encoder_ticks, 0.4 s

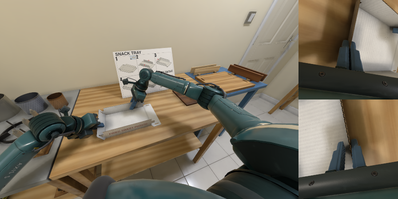R joints 72 34 -69 79 93 -77 -46, 550 -104 26, 3 47 -88, 100 -6 0, 14. L joints 42 35 -47 121 -132 78 66, 469 67 29, 46 -44 -77, -5 -88 47, 1. Torso joints 279. Base. Camera 109 -33 420, 72 -30 -62, -39 -92 0
2862,2429,1267,2945,3106,1167,1525,14,2530,2451,1511,3419,543,2937,2802,1,279,0,0,2048

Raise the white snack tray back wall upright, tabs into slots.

2862,2430,1266,2948,3102,1170,1526,0,2530,2450,1510,3419,540,2939,2805,0,279,0,0,2048
